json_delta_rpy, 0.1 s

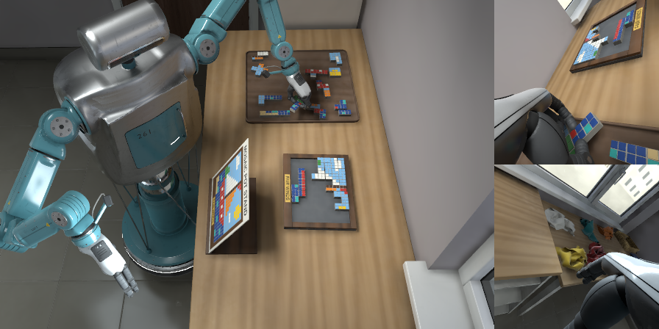R 473 -329 230, 0 0 -100, 100 0 0, 96, tips 15 -12 123, 21 106 124, 4 106 125. L 253 520 55, -1 0 -100, -99 -14 1, 9, tips 18 -30 107, 18 -62 108, 6 -45 63. Base. Camera 1015 -354 1299, -45 36 -82, 65 76 -2

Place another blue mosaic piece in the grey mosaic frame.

{"left": {"position": {"x": 23.1, "y": -17.1, "z": 0.7}, "rotation": {"roll": 0.0, "pitch": -0.3, "yaw": -5.9}, "grip": 0.00}}
